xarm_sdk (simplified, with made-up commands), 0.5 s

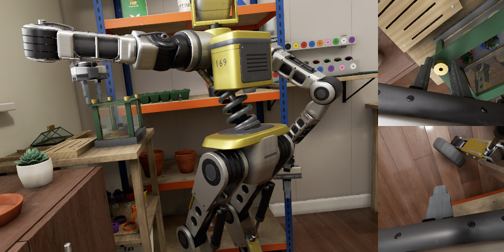R -24 -270 528, -9 11 -99, 64 77 3, 0. L 336 353 1007, 0 0 -100, 11 -99 0, 31. Base. Camera -625 618 1033, 81 -57 -17, -59 -80 -10
right.set_servo_cartesian([-23.9, -270.2, 528.1, 178.1, -7.9, 140.7])
right.set_gripper_position(0)
left.set_servo_cartesian([335.6, 353.2, 1007.3, 179.8, 0.2, 6.5])
left.set_gripper_position(239)
base.move(0.0, 0.0, 0.0)

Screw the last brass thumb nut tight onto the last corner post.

right.set_servo_cartesian([-23.8, -270.1, 528.1, 178.1, -7.9, 140.7])
right.set_gripper_position(2)
left.set_servo_cartesian([336.3, 353.3, 1007.4, 180.0, 0.2, 69.5])
base.move(0.0, 0.1, 0.0)
